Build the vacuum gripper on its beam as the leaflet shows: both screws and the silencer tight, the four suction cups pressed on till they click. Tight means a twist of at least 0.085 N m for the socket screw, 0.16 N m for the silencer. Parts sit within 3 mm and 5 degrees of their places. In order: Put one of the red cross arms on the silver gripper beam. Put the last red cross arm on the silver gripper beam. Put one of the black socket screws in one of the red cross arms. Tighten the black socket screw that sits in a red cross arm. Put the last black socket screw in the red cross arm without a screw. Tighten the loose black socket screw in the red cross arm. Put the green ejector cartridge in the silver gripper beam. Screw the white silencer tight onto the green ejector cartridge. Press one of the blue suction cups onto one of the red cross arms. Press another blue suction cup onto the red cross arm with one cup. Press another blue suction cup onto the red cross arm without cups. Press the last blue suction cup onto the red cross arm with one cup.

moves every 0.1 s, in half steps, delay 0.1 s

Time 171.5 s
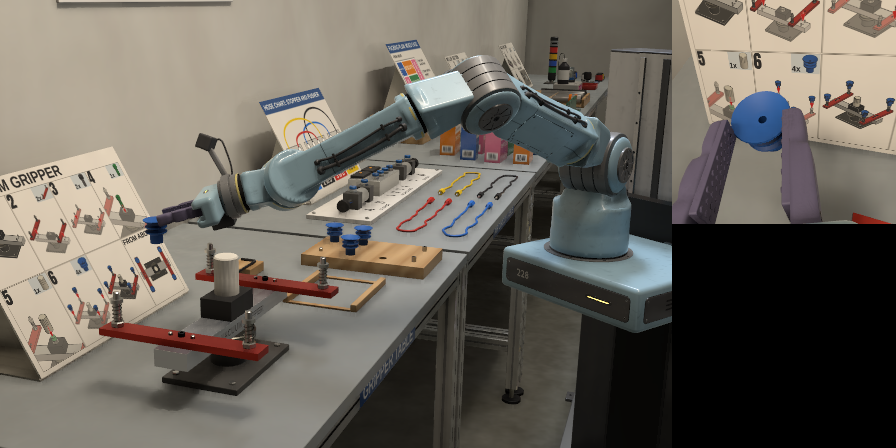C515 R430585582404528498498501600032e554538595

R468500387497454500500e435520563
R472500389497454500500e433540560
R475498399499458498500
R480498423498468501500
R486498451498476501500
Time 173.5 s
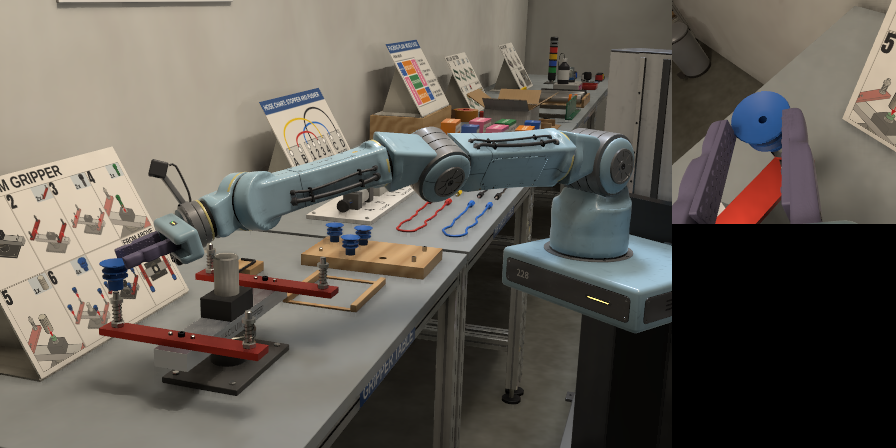C515 R424587539416528454453502588032e537568604

hold
hold
hold
hold
R501502502
R501506502
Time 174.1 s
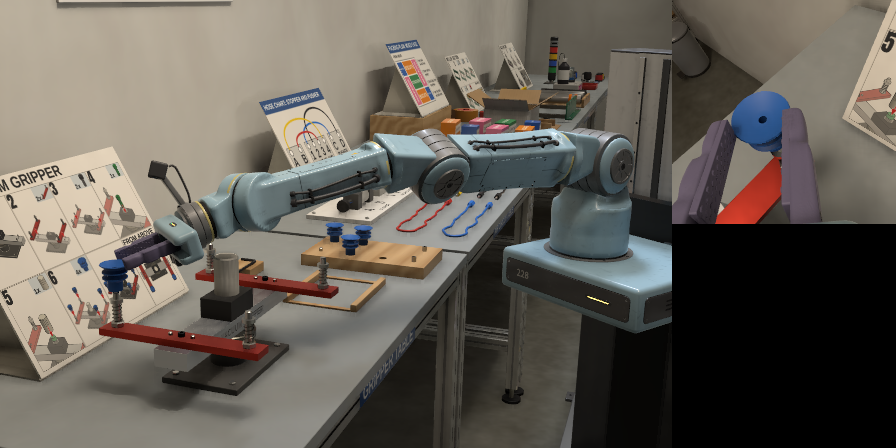C515 R424588539416528454453502588032e536568604

R501508502
R498512501
R498512501
R500514500
R500508500
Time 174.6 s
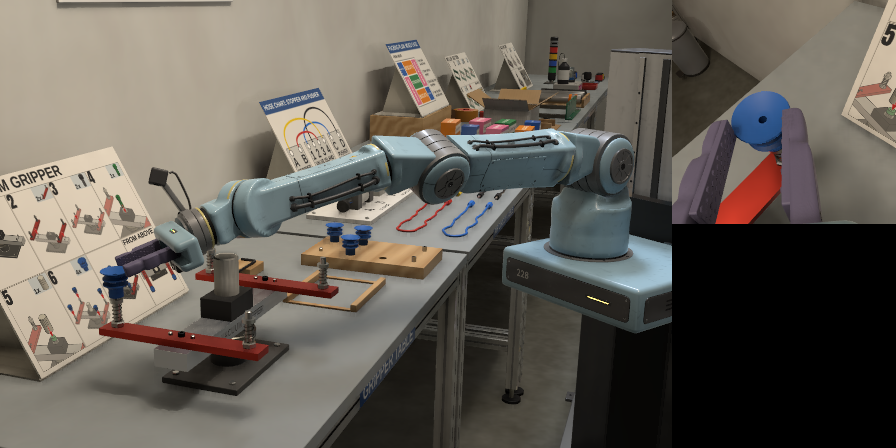C515 R424590539416528454453502588032e537568604

R500506500
hold
hold
R500500500500500500500
hold
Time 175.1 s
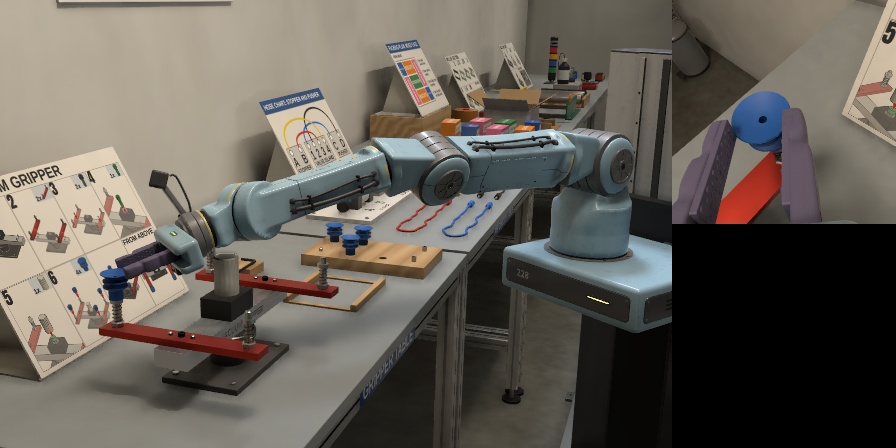C515 R424591539416527454453502588032e536569604

hold
hold
R500500500500500500516
R500502500
hold
hold
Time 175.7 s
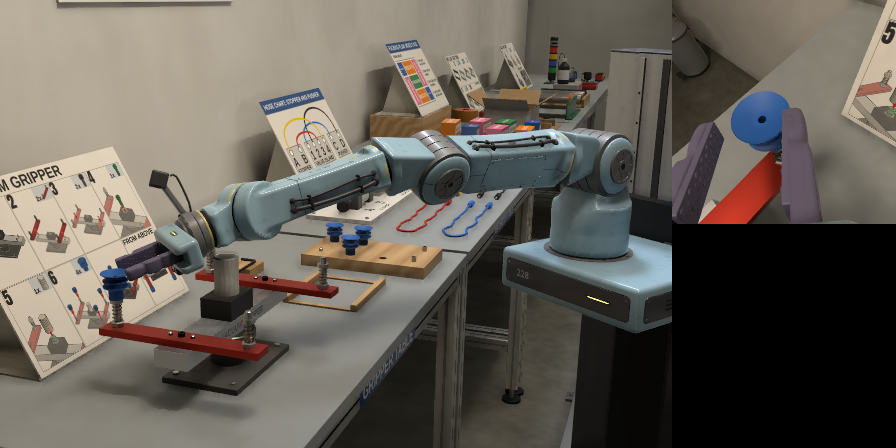C515 R424591539415527454453502588046e536568604

hold
R500502500
R498502501
hold
hold
